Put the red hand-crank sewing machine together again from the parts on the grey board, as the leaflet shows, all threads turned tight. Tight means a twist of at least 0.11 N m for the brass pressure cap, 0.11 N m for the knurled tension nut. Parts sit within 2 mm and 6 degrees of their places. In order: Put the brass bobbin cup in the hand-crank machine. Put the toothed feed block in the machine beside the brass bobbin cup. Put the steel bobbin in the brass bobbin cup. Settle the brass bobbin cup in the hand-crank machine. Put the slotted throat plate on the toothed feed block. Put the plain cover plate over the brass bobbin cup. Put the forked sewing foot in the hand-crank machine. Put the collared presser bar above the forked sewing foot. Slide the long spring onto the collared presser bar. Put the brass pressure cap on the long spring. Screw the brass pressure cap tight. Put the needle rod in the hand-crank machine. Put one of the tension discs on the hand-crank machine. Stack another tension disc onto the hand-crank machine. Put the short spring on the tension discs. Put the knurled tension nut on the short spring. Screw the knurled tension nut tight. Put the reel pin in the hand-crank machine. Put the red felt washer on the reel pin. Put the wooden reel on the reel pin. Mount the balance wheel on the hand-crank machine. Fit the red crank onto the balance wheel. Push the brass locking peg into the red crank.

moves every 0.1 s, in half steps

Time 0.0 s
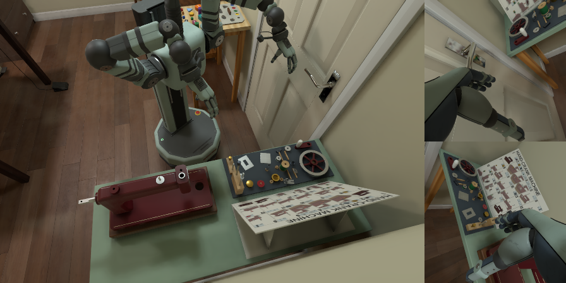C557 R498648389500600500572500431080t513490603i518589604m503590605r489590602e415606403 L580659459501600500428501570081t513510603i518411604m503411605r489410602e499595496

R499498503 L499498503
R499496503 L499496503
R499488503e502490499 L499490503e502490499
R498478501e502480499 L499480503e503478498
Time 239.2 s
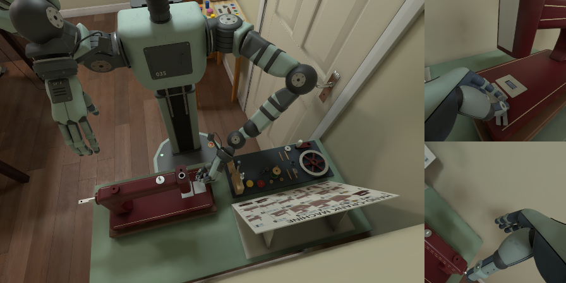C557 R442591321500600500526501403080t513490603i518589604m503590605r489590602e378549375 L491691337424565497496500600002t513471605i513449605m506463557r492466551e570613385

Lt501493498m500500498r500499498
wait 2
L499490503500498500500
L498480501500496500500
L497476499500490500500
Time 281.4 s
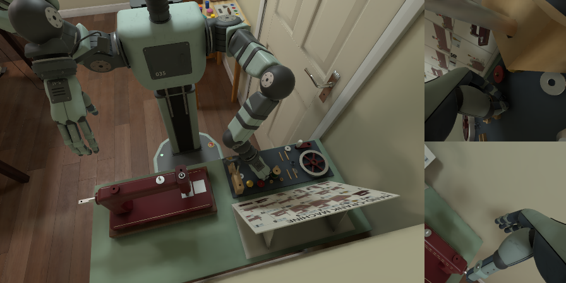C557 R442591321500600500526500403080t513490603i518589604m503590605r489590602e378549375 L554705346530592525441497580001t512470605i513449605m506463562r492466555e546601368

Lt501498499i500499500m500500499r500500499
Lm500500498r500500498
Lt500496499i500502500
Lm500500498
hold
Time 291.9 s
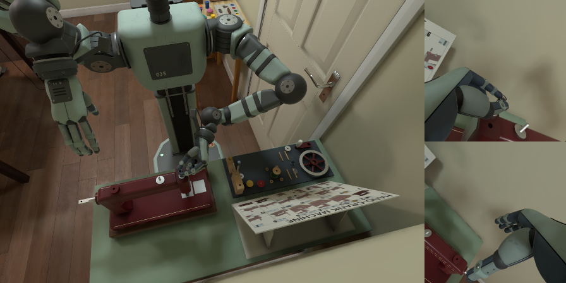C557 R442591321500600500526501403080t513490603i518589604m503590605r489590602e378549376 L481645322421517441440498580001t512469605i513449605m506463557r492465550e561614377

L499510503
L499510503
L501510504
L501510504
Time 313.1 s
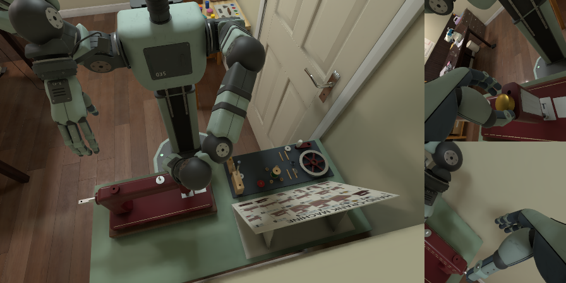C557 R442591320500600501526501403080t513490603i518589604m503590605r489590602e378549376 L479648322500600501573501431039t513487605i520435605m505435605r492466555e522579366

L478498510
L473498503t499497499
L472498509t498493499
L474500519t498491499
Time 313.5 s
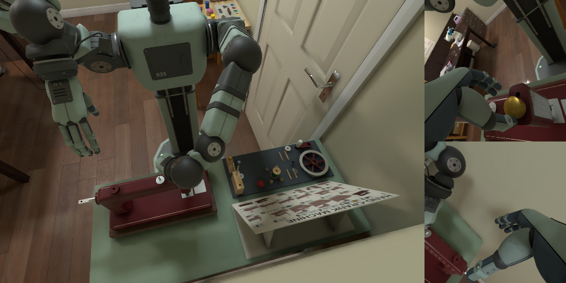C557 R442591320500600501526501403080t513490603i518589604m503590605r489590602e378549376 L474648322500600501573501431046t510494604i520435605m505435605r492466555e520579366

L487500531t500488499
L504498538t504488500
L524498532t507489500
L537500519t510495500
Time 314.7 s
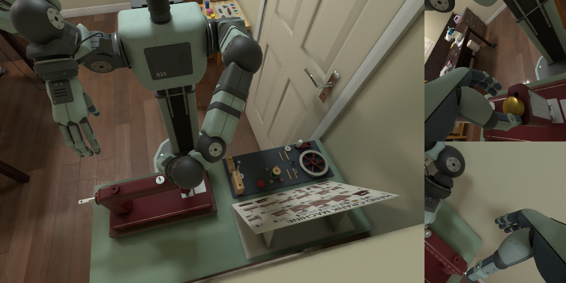C557 R442591320500600501526501403080t513490603i518589604m503590605r489590602e378549375 L475648322500600501573501432050t515498605i520435605m505435605r492466555e520579366

L484498530t491490499
L499498539t496487499
L518498534t503486500
L532498522t510487501
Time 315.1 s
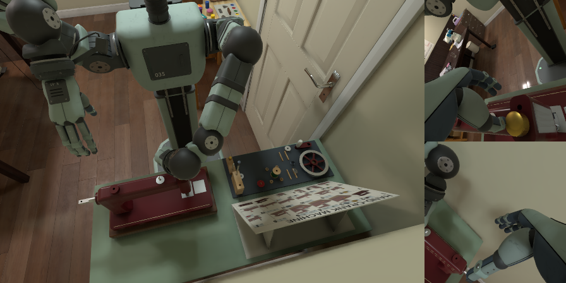C557 R441591320500600501526500403080t513490603i518589604m503590605r489590602e378549376 L474648328500600500572501431036t498484602i520435605m505435605r492466555e520574368

L538500503t513492501
L535500484
L518502473t512508503
L500502471t508516504
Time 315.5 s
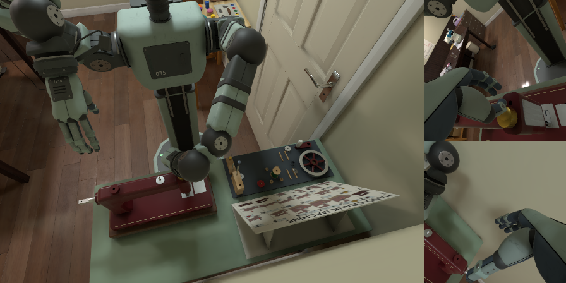C557 R442591321500600500526500403080t513490603i518589604m503590605r489590602e379549375 L478647325500600501572501431018t516466600i520435605m505435605r492466555e522576367

L486504476t505522505
L481506482t500528505
L481506496t496532505
L484508508t494535504
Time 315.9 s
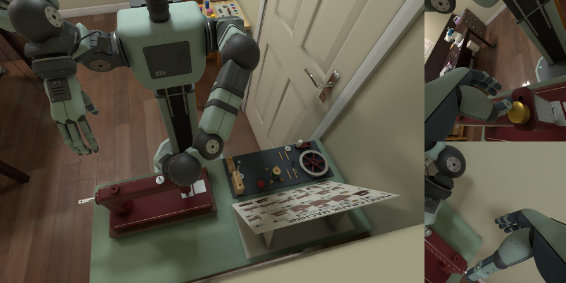C557 R442591321500600500526500403080t513490603i518589604m503590605r489590602e379549375 L473647324500600501573501431026t524474602i520435605m505435605r492466555e519579366

L494510521t492534502
L509512525t490532501
L526514521t487528499
L537516512t489525498
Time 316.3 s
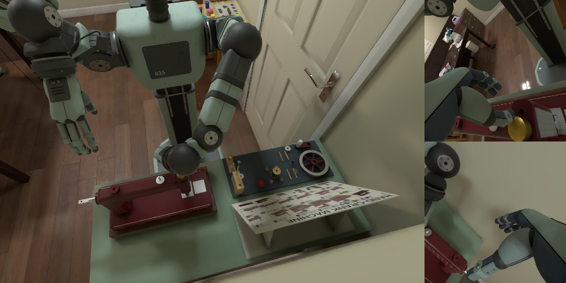C557 R441591321500600500526500403080t513490603i518589604m503590605r489590602e379549375 L474646329500600500572500431037t512485604i520435605m505435605r492466555e520574368

L540516492t492524497
L536516474
L521514462t499528498
L505514461t499533499
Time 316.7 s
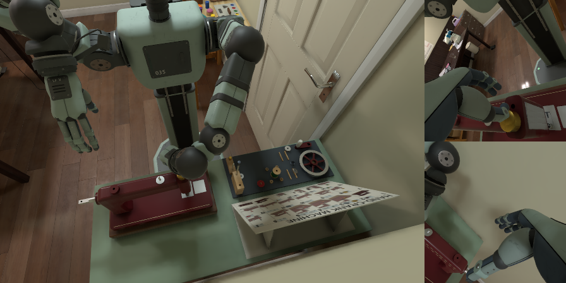C557 R442591322500600500526500403080t513490603i518589604m503590605r489590602e379549375 L477647327500600501572501430025t515473602i520435605m505435605r492466555e522576367

L494512466t496537499
L487514473t493538500
L485516488t490535500
L489518502t490532500
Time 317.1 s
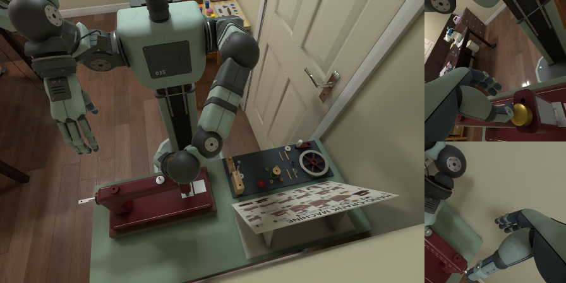C557 R441591321500600500526500403080t513490603i518589604m503590605r489590602e379549375 L473646324500600501573500431032t519479602i520435605m505435605r492466555e519578366

L500518514t488527499
L510520522t488522499
L526520521t489516499
L535520513t494511499
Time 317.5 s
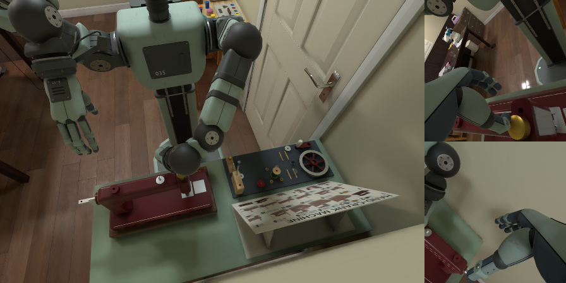C557 R441591321500600500526500403080t513490603i518589604m503590605r489590602e379549375 L474646329500600499572499431038t506486601i520435605m505435605r492466555e520573368

L537518494t500510500
L532516479t504513501
L516514470t505516502
L500514471t504520503
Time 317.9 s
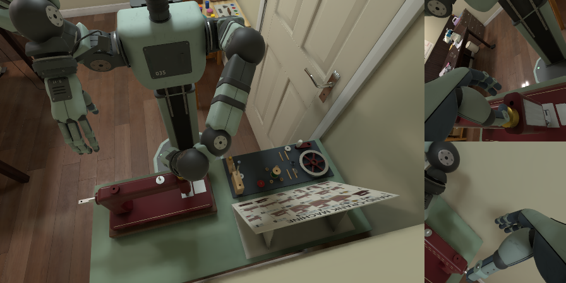C557 R442591321500600500526500403080t513490603i518589604m503590605r489590602e379549375 L478647325500600500572500431028t513476598i520435605m505435605r492466555e522576367

L489514476
L481516486t498520503
L477516498
L478516510
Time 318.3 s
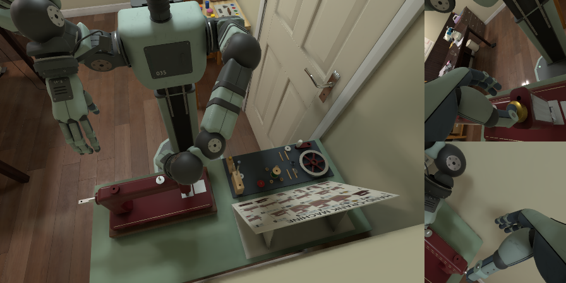C557 R442591321500600500526500403080t513490603i518589604m503590605r489590602e379549375 L474646324501600500573500432039t523487600i520435605m505435605r492466555e519578366

L487518521
L498520526t487508502
L514520524t488503502
L526520517t488498501
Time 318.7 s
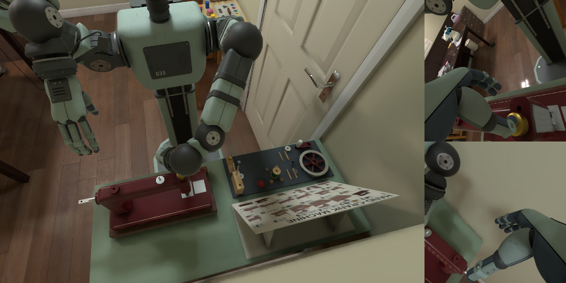C557 R442591321500600500526500403080t513490603i518589604m503590605r489590602e379549375 L475646328501600499573498431046t511494601i520435605m505435605r492466555e520573368

L531520499t491496501
L526520485t496497501
L511520476t499499502
L499520474t501503502
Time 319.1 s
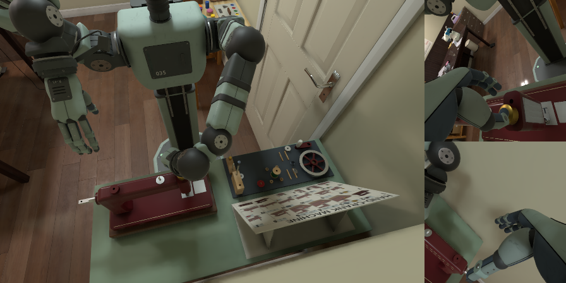C557 R442591321500600500526500403080t513490603i518589604m503590605r489590602e378549375 L478646324501600499573499431031t511479600i520435605m505435605r492466555e522575368

L503518479t499506503
L509518484t497509503
Lt496512504
Lt496515505
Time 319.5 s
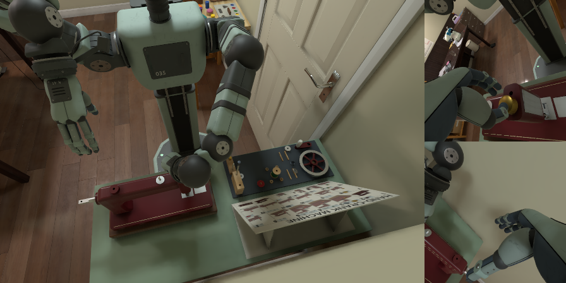C557 R442591321500600500526500403080t513490603i518589604m503590605r489590602e379549375 L479646322500600500573500431026t513474599i520435605m505435605r492466555e522579366

Lt496518505
L504518499t496520505
Lt496521505
Lt496523504
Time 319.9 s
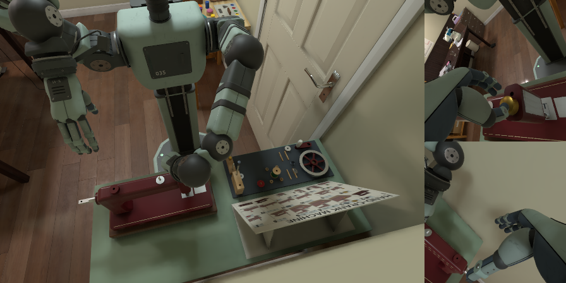C557 R442591321500600500526500403080t513490603i518589604m503590605r489590602e378549375 L479646322500600500573500431026t514474601i520435605m505435605r492466555e522579366

L503502498500500500500t496525504
Lt495527503
Lt499512501
Lt502494500
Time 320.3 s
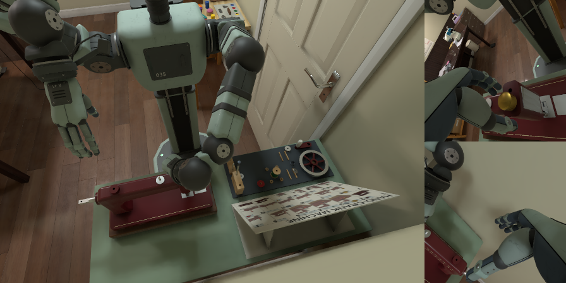C557 R442591320500600501526501403080t513490603i518589604m503590605r489590602e379549375 L480647320500600500573500431050t510498605i520435605m505435605r492466555e521579366

Lt503489500
Lt502490500
L501498504
hold
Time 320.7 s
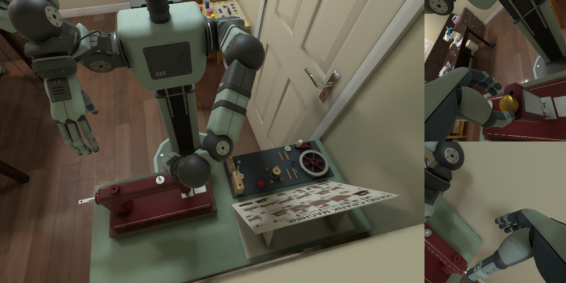C557 R442591321500600500526500403080t513490603i518589604m503590605r489590602e378549376 L479646321500600500573500431039t512487605i520435605m505435605r492466555e522578366

Lt501502500i500497501m500496500
hold
Lm500497500
Li500499500
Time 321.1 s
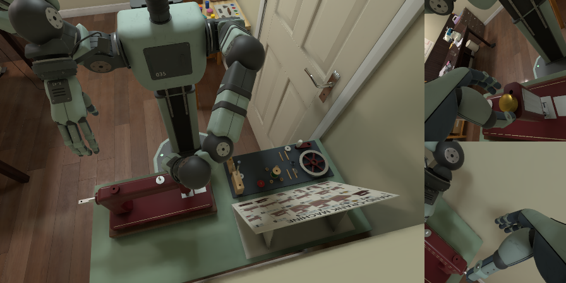C557 R442591320500600501526501403080t513490603i518589604m503590605r489590602e378549376 L479646321500600500573500431044t513489605i520432606m505432605r492466555e522578366

Lt500501500
hold
hold
hold
hold
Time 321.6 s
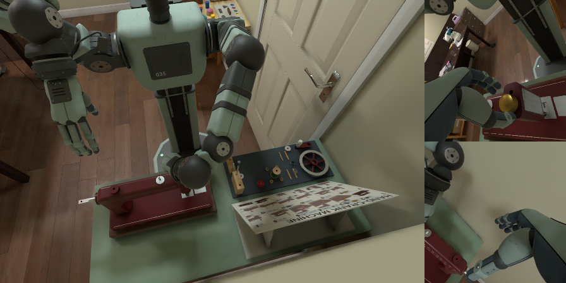C557 R442591320500600501526501403080t513490603i518589604m503590605r489590602e378549376 L479646321500600500573500431045t513489605i520432606m505432605r492466555e522579366

L501500504503500501500
hold
hold
hold
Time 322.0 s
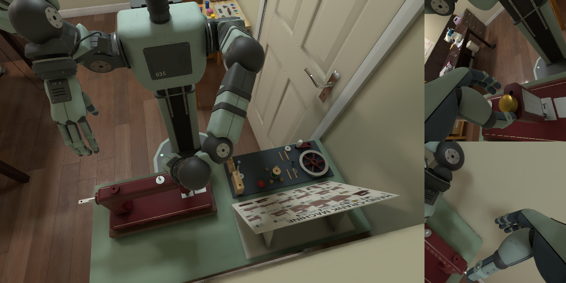C557 R442591320500600501526501403080t513490603i518589604m503590605r489590602e378549376 L479647321500600501573501431045t513489605i520432606m505432605r492466555e522579366

L498516511t500499500i500501500m500501500
L492532517
L485524510t500495500i500502500m500502500
L478508503t500489499i500504499m500504499r500500498
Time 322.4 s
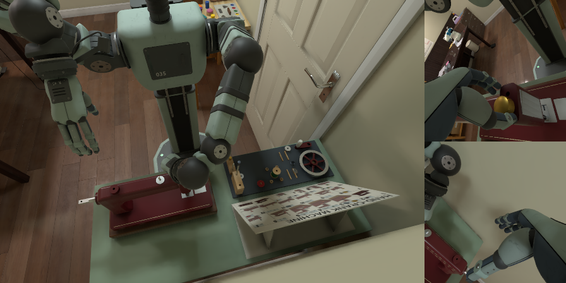C557 R442591321500600500526500403080t513490603i518589604m503590605r489590602e378549376 L478650323501600501573500431047t514492605i520433606m505433605r492466555e520580366

L474508508t499482498i499507499m500507499
L472508516r500500497
L478506529t496478498
L488506539t496476498i500501500r500500498
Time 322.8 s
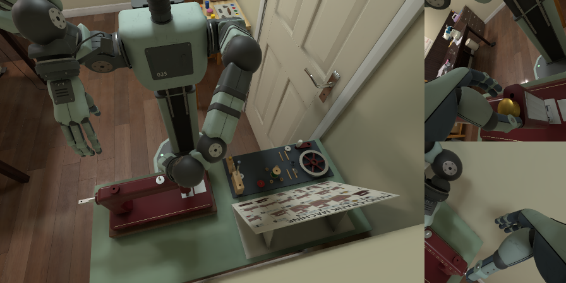C557 R443591320499600501526501403080t513490603i518589604m503590605r489590602e378549375 L476651324501600500573499432048t516500604i519439605m505439604r492466552e519578366

L501506538r500500498
L511504534r500500498
L513506520r500500498
L512506497r500500498
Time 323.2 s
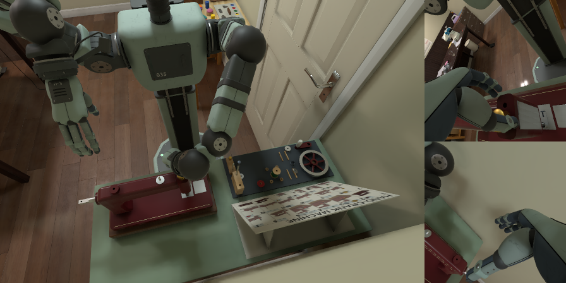C557 R442591321500600500526500403080t513490603i518589604m503590605r489590602e378549376 L479650328501600500573499432040t513493605i519439605m505440604r492466550e521574368

L503508479t500479497i500502499m500502499r500500498
L491508475t498500500i501496500m500496501r500501505
L479508480t495504501i501496501r500501505
L469506487t492508501
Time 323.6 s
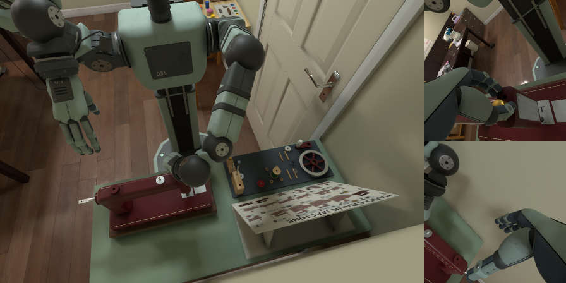C557 R443591321500600500526500403080t513490603i518589604m503590605r489590602e378549375 L479650324501600501573500431030t524480603i520437605m505438605r492467553e521579366

L466508499t488509502m500497501r500499503
L465508509t484507501
L475508517t481502501
L487508523t480495501
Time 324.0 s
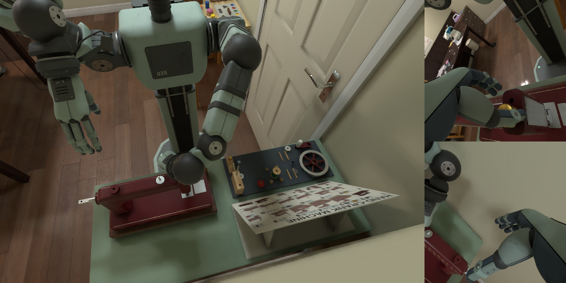C557 R443591321500600500526500403080t513490603i518589604m503590605r489590602e379549375 L475651326501600501574500432050t527498604i520436606m505435605r492466555e519578366

L502508525t480489501
L513508520t481484501
L518508502t483480499
L516508484t484478498
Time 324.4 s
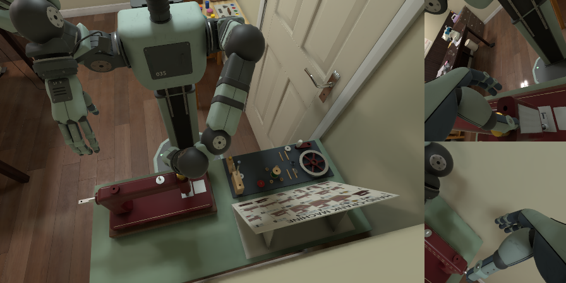C557 R442591321500600500526500403080t513490603i518589604m503590605r489590602e378549375 L478650328501600500573499432048t512496605i520436606m505435605r492466555e521574368

L503508476t487480497
L488510474t489484496
L474510479
L465510483t486492496m500503499
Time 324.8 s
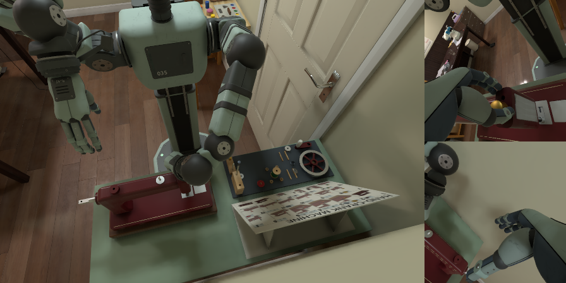C557 R443591321499600500526500403080t513490603i518589604m503590605r489590602e379549375 L480650324502600501573500432036t517483604i520435606m505432606r492466555e521579366

L458510494m500504499
L455510508t481492497m500501500
L464510522t480486497
L482508534t486478496
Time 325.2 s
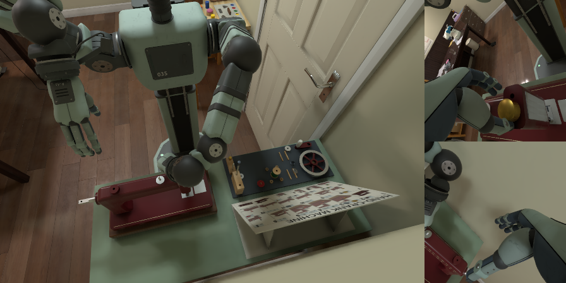C557 R443591320500600501526501403080t513490603i518589604m503590605r489590602e378549375 L474651324501600500573499432045t501493603i520435606m505435605r492466555e518578366

L510508537t498480498
L528506524t503487499
L535502503t508496502
L535502484t508502503
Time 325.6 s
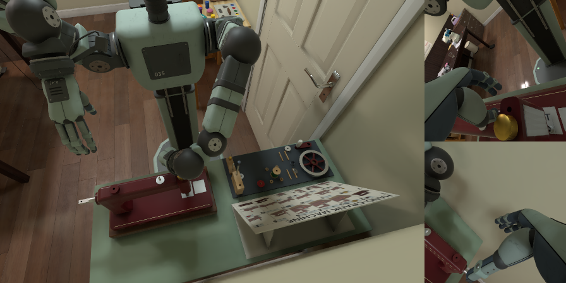C557 R441591321500600500526500403080t513490603i518589604m503590605r489590602e378549376 L476651328500600500572500430018t495466598i520435606m505435606r492466555e520575367

L523504473t510511505
L506508469t509516506
L497508473t510525508
L492508481t507529507
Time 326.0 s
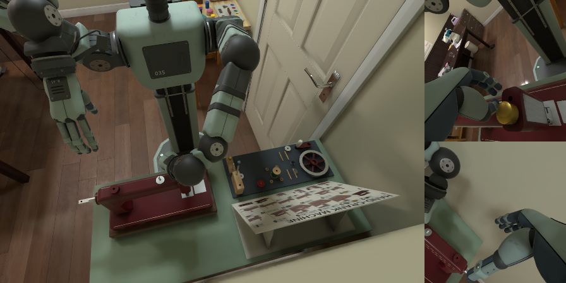C557 R441591321500600500526500403080t513490603i518589604m503590605r489590602e379549375 L476651324500600500572500430012t504460598i520435606m505435606r492466555e520580365

L489510498t508532507
L490508514t510531504
L497502528t512526501
L510502537t515522500
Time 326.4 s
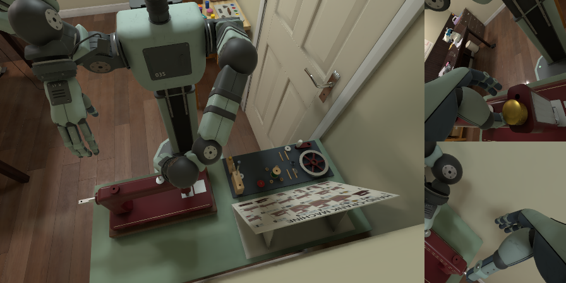C557 R442591320500600501526501403080t513490603i518589604m503590605r489590602e379549375 L472652325500600500572500430039t503487603i520435606m505435606r492466555e518579366

L528502532t515516500
L543502522t521510501
L549502506t526507502
L547502491t529507503
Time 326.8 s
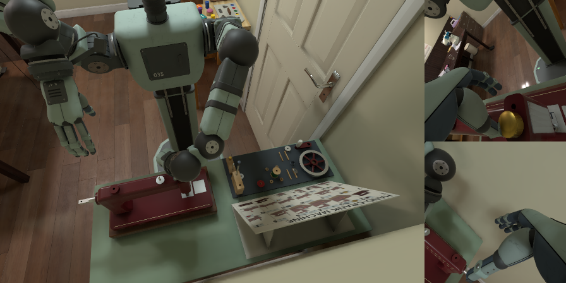C557 R440591320500600501526501403080t513490603i518589604m503590605r489590602e379549376 L474651327499600500570500428042t493490601i520435606m505435606r492466555e520576367

L537504483t530507503
L524504482t530510504
L510506486t528513504
L502506492t526516503
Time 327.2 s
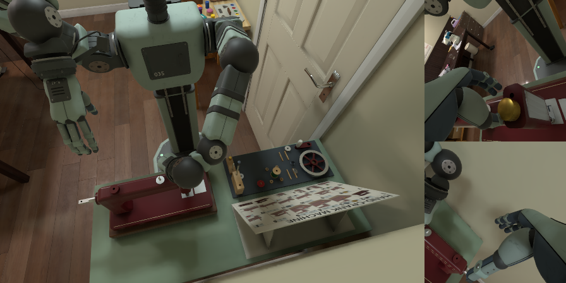C557 R442591321500600500526500403080t513490603i518589604m503590605r489590602e379548375 L475651323499600500570501429031t500479602i520435606m505435606r492466555e520580365

L495508503t526518502
L493508514t526518501
L502510528t524516501
L516510535t525512500
